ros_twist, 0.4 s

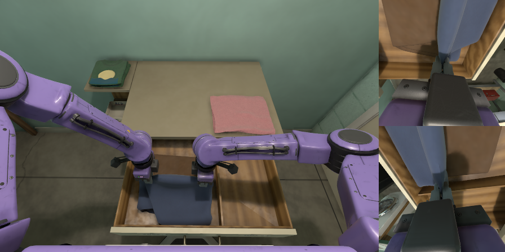R 344 -52 834, -14 1 -99, 99 -6 -14, 9. L 356 153 834, -14 1 -99, -99 5 14, 8. Base. Head 0 55. Camera 123 0 1515, 57 0 -82, 0 -100 0

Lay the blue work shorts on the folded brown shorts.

right_twist: {linear: {x: 0.073, y: -0.001, z: -0.058}, angular: {x: -0.02, y: -0.23, z: 0.00}}
right_gripper: {position: 0.006}
left_twist: {linear: {x: 0.074, y: -0.001, z: -0.059}, angular: {x: 0.00, y: -0.25, z: 0.00}}
left_gripper: {position: 0.004}
cmd_vel: {linear: {x: 0.000, y: 0.000}, angular: {z: 0.000}}
head: {pan: 0.00, tilt: 0.00}
